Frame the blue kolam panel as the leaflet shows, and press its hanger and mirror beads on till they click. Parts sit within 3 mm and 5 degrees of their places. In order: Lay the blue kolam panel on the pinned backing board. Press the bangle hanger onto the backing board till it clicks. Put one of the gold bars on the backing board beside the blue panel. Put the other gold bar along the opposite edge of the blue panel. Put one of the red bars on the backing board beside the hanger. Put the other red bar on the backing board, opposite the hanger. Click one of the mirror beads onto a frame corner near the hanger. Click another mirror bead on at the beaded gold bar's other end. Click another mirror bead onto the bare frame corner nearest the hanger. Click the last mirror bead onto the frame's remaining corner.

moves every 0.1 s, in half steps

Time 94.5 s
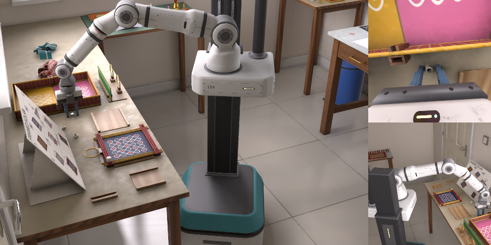C530 R368745697500600499593500536032e441629701

R500500500500500500468
hold
hold
hold
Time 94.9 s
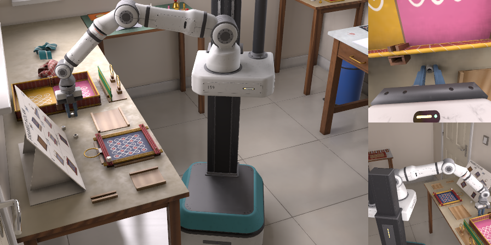C530 R368745697500600499593500536019e441629701

R500496500
R500486500
R503472497
R515454489
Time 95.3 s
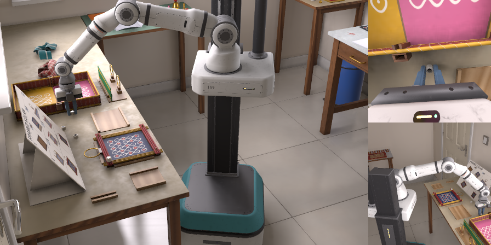C530 R369741697500600499593500536019e441627701

R531442474
R560456452
R586482432
R601498421
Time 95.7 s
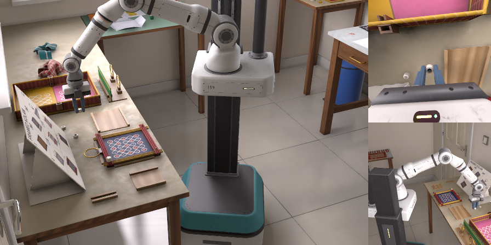C530 R383734686499600500593501536019e447611696

R602498420
R602498420
R602500420
R602500420501500499500
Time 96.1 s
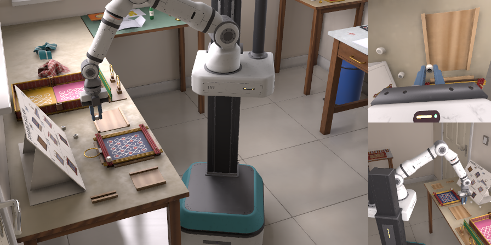C530 R405734669500600500593501536019e454600685

R602500420
R602500420
R602500420
R601500421
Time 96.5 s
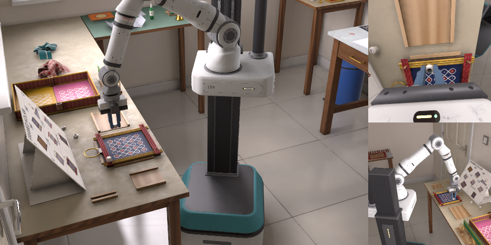C530 R427734652500600500593500536019e463594672

R601500421
R602500420
R602498420
R602500420500498500500
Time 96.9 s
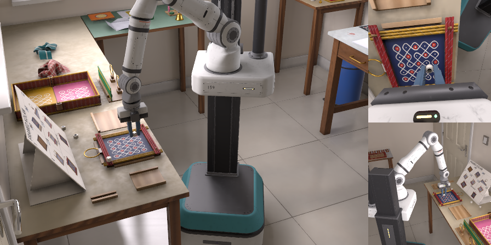C530 R449734636500600500593500536019e474590658

R598500422
R587500431
R572500444
R550500459
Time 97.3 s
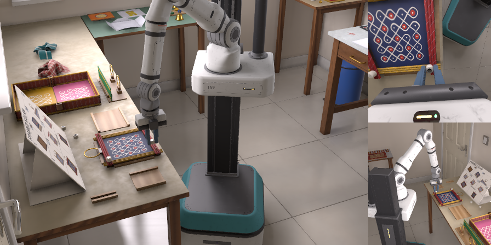C530 R466734622499600500593500537019e486589646

R531500474
R514498488
hold
hold
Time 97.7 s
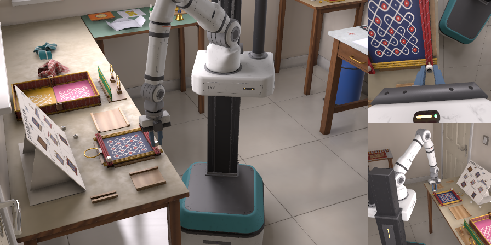C530 R469734620500600500593500537019e489588644

hold
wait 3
R500508503
R500516503
R500520503
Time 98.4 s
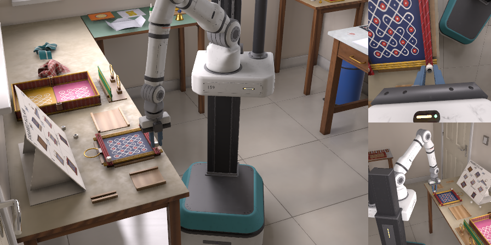C530 R469736620500600500593500537019e488590643

R500518500
R500518500
R500518500
R501518499
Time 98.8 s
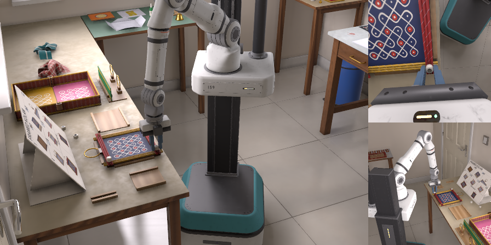C530 R469740620500600500593500537019e486593642

R501516499
R501520499
R501524499
R501526499
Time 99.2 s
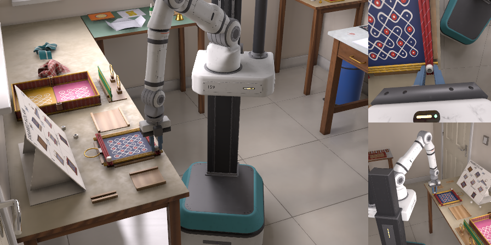C530 R469740620499600500593500537020e486593641

hold
hold
hold
R500510500
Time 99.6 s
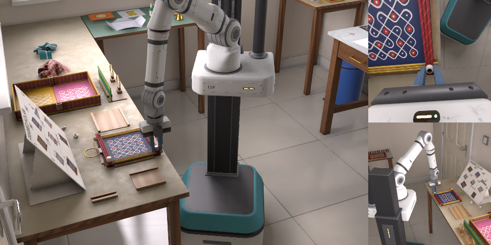C530 R469740620499600500593500537019e486594641

R501502501500500500513
R501500501
hold
hold
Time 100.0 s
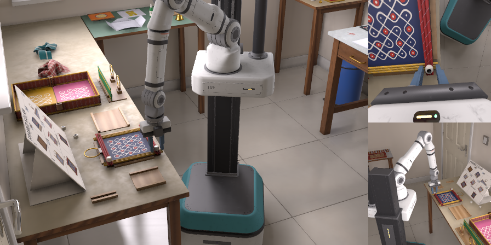C530 R469741620499600500593500537032e486594641

hold
hold
R500486500
R494470500500502500500
R474456508500512500500
